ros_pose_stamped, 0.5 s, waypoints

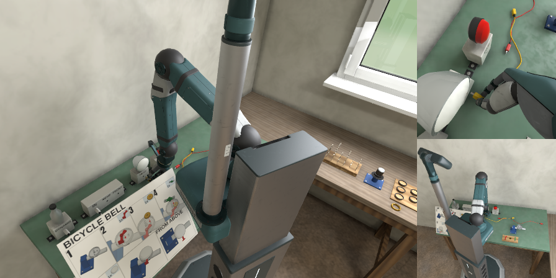R 404 198 37, 13 69 -71, 23 -72 -65, 0, tips 21 37 124, 19 58 125, 6 45 63. Camera -432 452 953, 66 -43 -61, -49 -87 9
pose: {position: {x: 0.4039, y: 0.1978, z: 0.0369}, orientation: {x: -0.921, y: -0.087, z: -0.102, w: 0.365}}
gripper: {position: 0.0000}
thumb: {thumb_x: 0.0209, thumb_y: 0.0371, thumb_z: 0.1238}
index: {index_x: 0.0189, index_y: 0.0577, index_z: 0.1249}
middle: {middle_x: 0.0063, middle_y: 0.0448, middle_z: 0.0626}

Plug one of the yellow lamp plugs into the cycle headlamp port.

pose: {position: {x: 0.4033, y: 0.1983, z: 0.0363}, orientation: {x: -0.921, y: -0.088, z: -0.102, w: 0.366}}
thumb: {thumb_x: 0.0210, thumb_y: 0.0581, thumb_z: 0.1148}
index: {index_x: 0.0198, index_y: 0.0367, index_z: 0.1155}
middle: {middle_x: 0.0063, middle_y: 0.0443, middle_z: 0.0633}
